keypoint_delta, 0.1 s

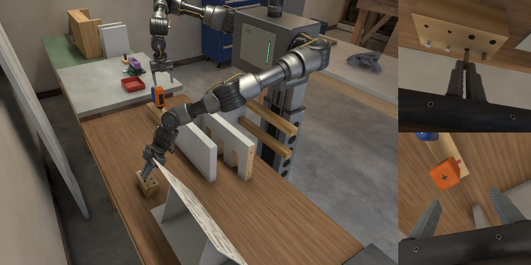R -193 666 1371, 4 100 2, 96 -4 28, 77. L -237 843 858, -49 82 -30, 51 0 -86, 6. Base. Camera 937, -1 59 81, 100 1 0

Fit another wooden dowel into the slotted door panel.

R524500475507503524514494476 L513467497501505511506503501 B500500500
